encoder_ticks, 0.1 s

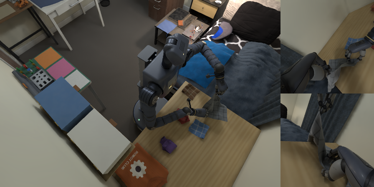R joints 13 15 -57 102 -7 -37 43, 445 107 4, 26 41 -88, 78 45 44, 29, tips 15 25 124, 21 69 125, 4 69 125, -13 70 121, -27 72 110. L joints 8 63 -12 133 58 -62 13, 441 241 172, 12 -7 -99, -84 53 -14, 0, tips 14 -46 124, 22 -51 126, 5 -49 125, -12 -47 122, -27 -49 110. Torso joints 721. Base. Camera 301 -566 1310, -29 33 -90, 79 62 -3
2201,2215,1396,3209,1966,1629,2533,29,15,25,124,21,69,125,4,69,125,-13,70,121,-27,72,110,2141,2768,1915,3558,2712,1342,2199,0,14,-46,124,22,-51,126,5,-49,125,-12,-47,122,-27,-49,110,721,0,0,2048

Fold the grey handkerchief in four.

2220,2205,1388,3206,1982,1579,2523,31,13,23,124,21,68,125,4,68,125,-13,69,121,-27,71,110,2143,2767,1914,3556,2712,1341,2198,0,19,-77,107,19,-30,116,5,-40,120,-12,-48,122,-27,-49,110,720,0,0,2048
